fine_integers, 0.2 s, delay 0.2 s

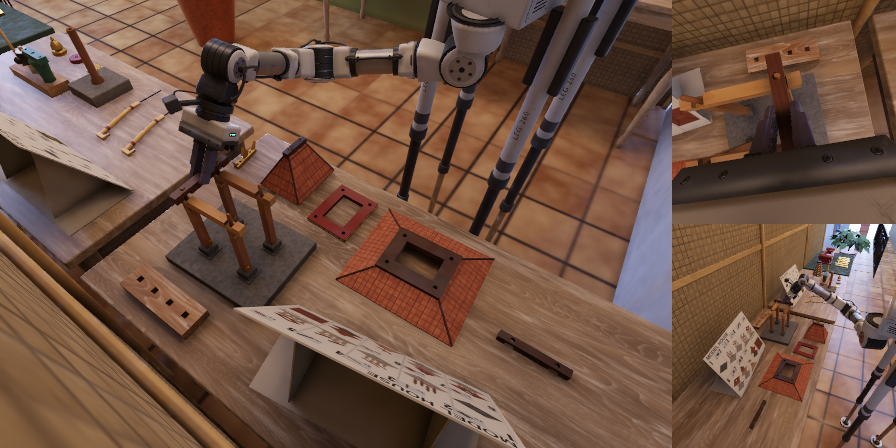R 870 -172 235, 56 13 -82, 24 -97 1, 17. Base. Camera 1051 418 776, -43 -45 -78, -73 69 0
87027,-17244,23541,-29113,-3582,-9244,1703,0,0,0

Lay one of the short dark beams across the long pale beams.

86944,-17271,22599,-29114,-3579,-9243,2,-6,-3,-1
